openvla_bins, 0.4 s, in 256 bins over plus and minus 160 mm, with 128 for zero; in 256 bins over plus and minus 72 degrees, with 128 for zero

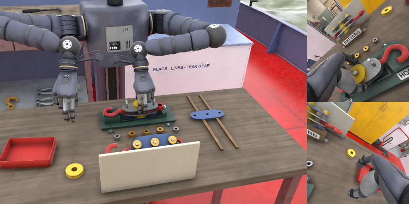R -280 31 1057, -4 84 54, 0 54 -84, 72, tips 15 3 124, 24 90 125, 7 90 125, -10 40 66, -22 39 60. L -54 14 1227, -3 85 52, -24 -52 82, 55, tips 15 -12 124, 24 -81 125, 6 -81 125, -10 -40 64, -21 -39 58. Base. Camera 734, 4 -84 -54

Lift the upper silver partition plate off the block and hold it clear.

128 128 128 128 128 128 191 128 128 128 128 128 128 128 128 128 128 128 128 128 128 128 128 126 127 128 128 128 105 129 125 127 128 132 128 128 131 128 128 128 125 128 128 126 128 128 128
